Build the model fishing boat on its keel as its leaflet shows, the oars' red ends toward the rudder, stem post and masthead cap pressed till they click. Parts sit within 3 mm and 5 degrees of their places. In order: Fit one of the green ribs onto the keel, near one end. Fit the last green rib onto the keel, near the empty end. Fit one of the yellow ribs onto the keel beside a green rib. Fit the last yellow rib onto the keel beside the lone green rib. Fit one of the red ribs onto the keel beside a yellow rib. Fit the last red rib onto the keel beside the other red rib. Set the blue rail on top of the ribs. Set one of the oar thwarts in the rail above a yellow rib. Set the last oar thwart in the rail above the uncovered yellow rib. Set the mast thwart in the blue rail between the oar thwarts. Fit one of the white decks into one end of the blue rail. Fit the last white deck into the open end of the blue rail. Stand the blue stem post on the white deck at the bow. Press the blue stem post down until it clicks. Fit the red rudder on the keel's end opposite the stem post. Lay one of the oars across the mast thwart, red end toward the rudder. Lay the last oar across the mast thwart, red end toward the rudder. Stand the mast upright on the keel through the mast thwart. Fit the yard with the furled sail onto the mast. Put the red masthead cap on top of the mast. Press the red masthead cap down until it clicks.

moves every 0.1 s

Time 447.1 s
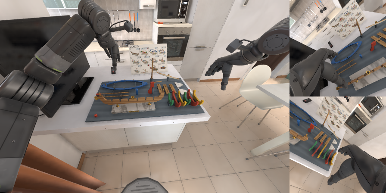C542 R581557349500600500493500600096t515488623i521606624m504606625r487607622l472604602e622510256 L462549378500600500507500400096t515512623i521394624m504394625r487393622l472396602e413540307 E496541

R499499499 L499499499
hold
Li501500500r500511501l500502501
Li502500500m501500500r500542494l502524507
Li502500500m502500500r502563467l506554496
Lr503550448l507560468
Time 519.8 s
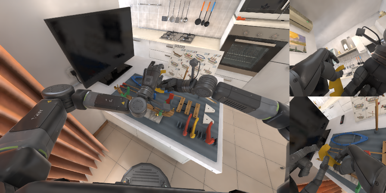C547 R519584355407536507522538590006t515535624i524555626m506556625r490543556l478542551e620564280 L520563355550532580499593463016t515475624i515431625m507457573r490459566l479462559e417567316 E503547

L490493492499501500500e490492498
L488489500498502502500t501495499i501504499m500500499r500500499l500499499
L479488509495504506500t500498500i500501500m499500501r500501500l501500500
L467488517491506511500m499500500
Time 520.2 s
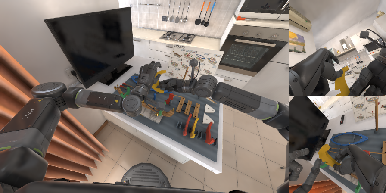C547 R519584355407536507522538590006t515535624i524555626m506556625r490543556l478542551e620564280 L515560355551537578494592460012t515472624i516433625m506457573r490460565l478461559e410562315 E503547

L453494523488508515500t500496499i500504499m500500499r500500499l500500499e443459472
L444504527485510517500t500500501i500500501m500500501r500499500l500500501e442455464
L439512531483510519500t500499500i500500501m500500501l500500501e450456460
L439515532483511519500t500496499i500504499m500500499r500500499l500500499e464452463
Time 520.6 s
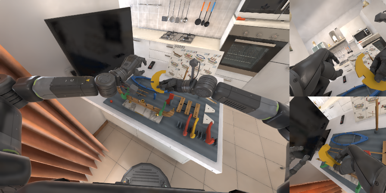C547 R519584355407536507522538590006t515535624i524555626m506556625r490543556l478542551e620564280 L495563366548562562468578446011t515471624i516433626m506457574r490459566l479461560e388545302 E503547

L445512529484511518500t500501500i500501500m500499500r500500501l501500500e480447471
L455509523487509514500e496446481
L464507519489508512500t500504501m500500501r500500501l500500501e512441490
Rt502510497i499493497 L468507517490506511500
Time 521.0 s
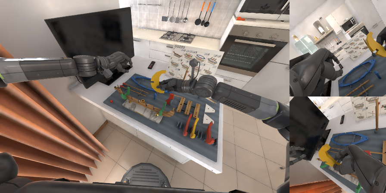C547 R519585355407536507522538590006t515535624i524555626m506556625r490543556l478542551e621564280 L475569376539582542446558439012t515472624i516434626m506456574r490460566l479461560e385524293 E503547

L474504514493504509500
L481502510495503507500e520470501
L484503508495503506500e513486503
L484504507495503506500e508494504
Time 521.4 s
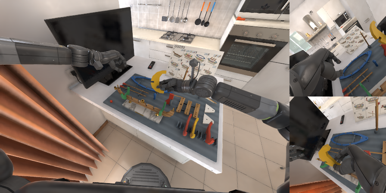C547 R519585355407536507522538590006t515535624i524555626m506556625r490543556l478542551e620564280 L466571381533589533437546438012t515473624i516433626m506457574r490460566l478461560e392511293 E503547

L484506507495502506500e506498504
L484504507495502505500e506499505
L485504508495503505500e506501506
R500498499 L476506514493505508500e509505512
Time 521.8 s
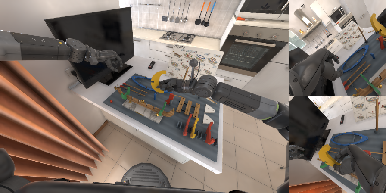C547 R519585355407536507522538590006t515535624i524555626m506556625r490543556l478542551e620564280 L459573384527593525431537438012t515473624i516433626m506457574r490460566l478461560e394510295 E503547

L461511523489508514500e514515521
L452514527487509517500e518525529
L453514526487509516500e522532532
L463513519489507513500e521533528
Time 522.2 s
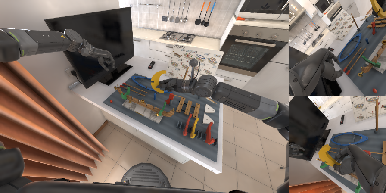C547 R519584355407536508522538590006t515535624i524555626m506556625r490543556l478542551e620564280 L442579394509599507419512443012t515473624i516433626m506457574r490460566l478461560e401519305 E503547

L476512511493504509500e517526521
L487509505496502505500e512518512
hold
L499500499
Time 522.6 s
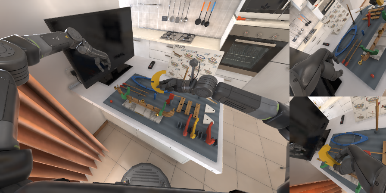C547 R519584355407536507522538590006t515535624i524555626m506556625r490543556l478542551e620564280 L434583397501600499416500445012t515473624i516433626m506457574r490460566l478461560e406527310 E503547

hold
L500499499
hold
hold
Rt503510497
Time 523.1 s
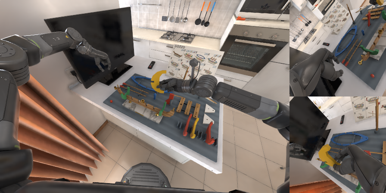C547 R519584355407536507522538590006t515535624i524555626m506556625r490543556l478542551e620564280 L434583397501600500416500446012t515473624i516433626m506457574r490460566l478461560e406527310 E503547

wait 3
L501499499
hold
hold
L501498499
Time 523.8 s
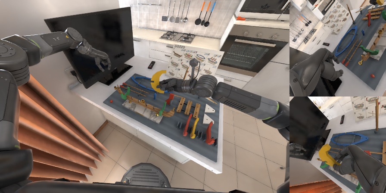C547 R519584355407536507522538590006t516535625i524555626m506556625r490543556l478542551e620564280 L434583397501600500416500445012t515473624i516433626m506457574r490460566l478461560e406527310 E503547

hold
hold
R506497498 L500499498
R512494498
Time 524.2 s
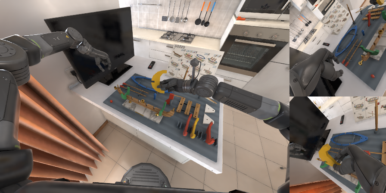C547 R521584355407536507522538590006t516535625i524555626m506556625r490543556l478542551e621564280 L435583397501600500416500446012t515473624i516433626m506457574r490460566l478461560e406527310 E503547

R518492498501499499500
R518493497502498498500
R512497498505495495500
R502502499507490491500
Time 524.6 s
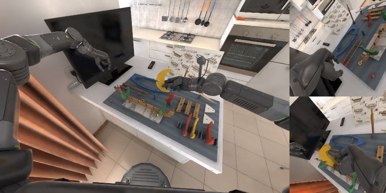C547 R526582354408540505519533593006t516535625i524555626m506556625r490543556l478542551e624561276 L434583398501600500416500445012t515473624i516433626m506457574r490460566l478461560e406527311 E503547

R496505499511485485500
R493507499513482482500
R492508498515481480500
R492509498516480480500
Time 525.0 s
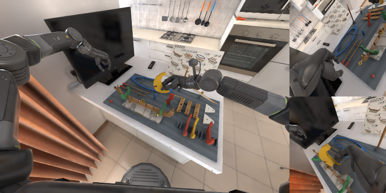C547 R524587354422562492500513599006t516535625i524555626m506556625r490543556l478542551e622559280 L435583397501600500416500446012t515473624i516433626m506457574r490460566l478461560e406527310 E503547

R492509497516480479500e491492514
R493508497516480479500
R492508496515480479500
R491510496515479479500
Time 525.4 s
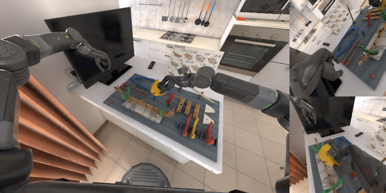C547 R522592353447584489473495596006t516535625i524555626m506556625r490543556l478542551e618557285 L434583397501600500416500446012t515473624i516433626m506457574r490460566l478461560e406527310 E503547

R491509497516479480500
R492510496516480480500
R492510495516480479500
R492510495515480479500
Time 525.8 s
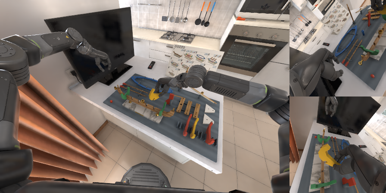C547 R520597352476597498444488582006t516535625i524555626m506556625r490543556l478542551e613555291 L435583397501600500416500446012t515473624i516433626m506457574r490460566l478461560e406527310 E503547

R492511495515479480500e486491514
R492510495516479480500
R492511494515481480500
R492510494514482481500
